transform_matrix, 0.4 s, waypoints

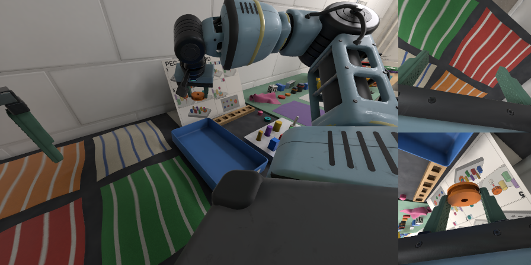R 484 -464 179, 26 -51 -82, 89 45 0, 49. L 432 -2 239, 0 0 -100, 0 100 0, 110. Base. Head -54 37. Camera 198 -71 371, 46 -65 -60, -81 -58 0
right matrix: -0.368 0.891 0.265 0.484 0.728 0.454 -0.514 -0.464 -0.578 0.004 -0.816 0.179; gripper: 0.049
left matrix: -1.000 -0.001 0.000 0.432 -0.001 1.000 -0.001 -0.002 0.000 -0.001 -1.000 0.239; gripper: 0.110
base: 0.000 0.000 0.000
head: -0.951 0.649

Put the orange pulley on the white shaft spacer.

right matrix: -0.655 0.604 0.454 0.399 0.492 0.797 -0.351 -0.572 -0.573 -0.007 -0.819 0.225; gripper: 0.039
head: -0.949 0.650
